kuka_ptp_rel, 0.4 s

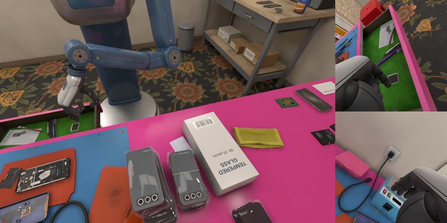R joints 37 38 -25 118 30 -93 35, 747 -275 1022, 10 0 -100, 100 1 10, 136, tips 21 -16 175, 30 148 177, 6 149 178, -18 150 173, -40 147 146. L joints 20 9 -63 117 17 -91 -5, 415 -143 757, 6 25 -97, -30 93 22, 40, tips 23 -33 155, 21 -125 178, 9 -62 105, -14 -57 94, -30 -55 85. Torso joints 403. Camera 1014 84 1327, -64 17 -75, 27 96 -1

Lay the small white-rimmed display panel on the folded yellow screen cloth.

L: PTP_REL {A1 0.92, A2 0.17, A3 1.92, A4 -2.48, A5 7.73, A6 6.19, A7 -5.92}
L: GRIP(32.2)
L: SET_index({index_x 0.5, index_y 13.9, index_z -8.7})
